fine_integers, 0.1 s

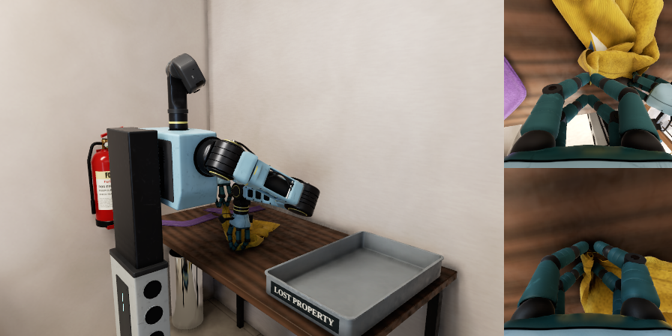R 278 -14 18, -10 2 -99, 17 99 1, 6, tips 18 -6 131, 19 16 131, -19 12 131, -19 -10 132. L 345 182 131, -9 -21 -97, 2 -98 21, 0, tips 18 10 131, 19 -5 132, -19 -5 131, -19 5 131. Base. Camera -483 -1013 562, 63 75 -18, 77 -64 0
27825,-1422,1810,-2604,-30289,-229,595,1832,-648,13102,1857,1567,13078,-1857,1197,13122,-1857,-967,13159,34499,18198,13089,29254,203,-1290,0,1844,1045,13134,1857,-475,13227,-1857,-525,13119,-1857,485,13144,0,0,0

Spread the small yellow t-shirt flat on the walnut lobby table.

27802,-1474,1589,-2620,-30254,-180,231,1832,-148,13102,1857,1629,13074,-1857,1197,13022,-1857,-446,13139,34518,18180,13083,29254,204,-1295,0,1848,-689,12293,1857,2160,11589,-1857,1791,11693,-1857,-1844,11708,6,1,0
